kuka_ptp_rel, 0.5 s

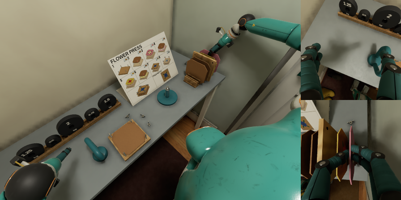R joints 55 86 -50 68 -71 57 -109, 558 -545 960, 48 19 -86, 19 -98 -11, 0, tips 0 -8 144, 12 6 146, -12 7 146. L joints 7 86 8 136 -123 87 -17, 392 429 1001, 51 27 -82, 46 -89 -1, 126, tips 0 75 145, 12 -74 147, -12 -74 147. Torso joints 480. Base. Camera 99 184 1483, 55 -30 -78, -56 -83 -7

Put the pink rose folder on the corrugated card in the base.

R: PTP_REL {A1 9.56, A2 4.24, A3 0.54, A4 4.47, A5 -7.51, A6 8.55, A7 10.03}
L: PTP_REL {A1 0.06, A2 0.02, A3 -0.06, A4 0.01, A5 0.00, A6 0.02, A7 0.03}
